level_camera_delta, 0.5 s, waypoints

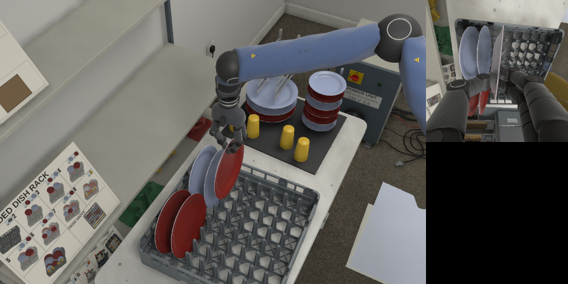R 41 1141 985, 2 99 -10, 90 -6 -43, 0, tips 0 -11 175, 15 9 178, -15 7 178. Base. Camera 2219, -1 75 66, 100 1 0

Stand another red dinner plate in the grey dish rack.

R504579499500500499501t500519491i500480490m500477487 B500500500
